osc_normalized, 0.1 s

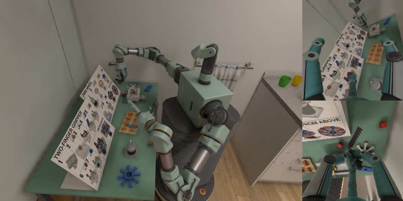R 393 -597 950, -3 1 -100, -84 -55 2, 10, tips 0 -10 145, 13 6 146, -13 7 146. L 417 33 1121, 23 -95 -23, -97 -20 -14, 142, tips 0 82 147, 71 -41 147, -71 -41 147. Base. Camera 546 669 1711, -24 -74 -62, -96 29 3

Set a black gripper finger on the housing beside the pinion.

[-0.035, 0.144, 0.016, -0.009, 0.019, -0.217, 1.00, 0.000, 0.000, 0.000, 0.000, 0.000, 0.000, 0.000, 0.000, 0.000, 0.000, 0.000, 0.000, 0.000, 0.000, 0.000, -1.00, 0.000, 0.000, 0.000, 0.000, 0.000, 0.000, 0.000, 0.000, 0.000, 0.000, 0.000, 0.000]
